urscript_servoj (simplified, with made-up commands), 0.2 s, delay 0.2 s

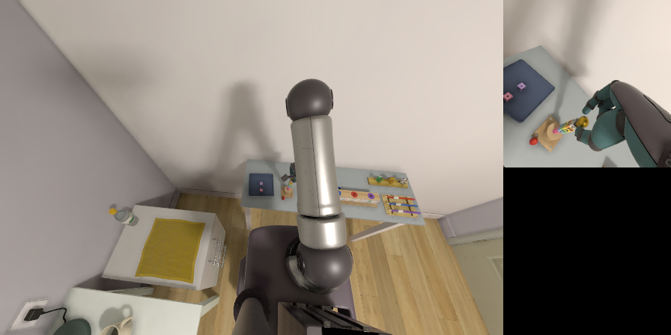R joints -12 58 -22 124 -32 -43 26, 463 -11 189, 0 -1 -100, 98 21 -1, 14, tips 16 27 124, 17 66 126, 7 44 65, -10 41 57, -22 41 52. Torso joints 887. Base. Head 5 59. Camera 11 160 997, 52 5 -85, 9 -100 0
servoj([-0.2106, 1.0039, -0.3789, 2.1559, -0.5565, -0.7461, 0.4506])
rq_move(219)
set_thumb([0.016, 0.027, 0.124])
set_index([0.017, 0.066, 0.126])
set_middle([0.007, 0.044, 0.065])
set_ring([-0.010, 0.041, 0.057])
set_little([-0.022, 0.041, 0.052])
set_torso([0.887])
set_base([0.000, 0.000, 0.0000])
set_head([0.0888, 1.0222])

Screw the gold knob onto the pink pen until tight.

servoj([-0.0487, 1.0651, -0.4348, 1.8487, -1.6244, -1.0094, 0.3884])
rq_move(218)
set_thumb([0.016, 0.026, 0.124])
set_index([0.015, 0.067, 0.126])
set_middle([0.007, 0.044, 0.071])
set_ring([-0.010, 0.040, 0.064])
set_little([-0.021, 0.040, 0.057])
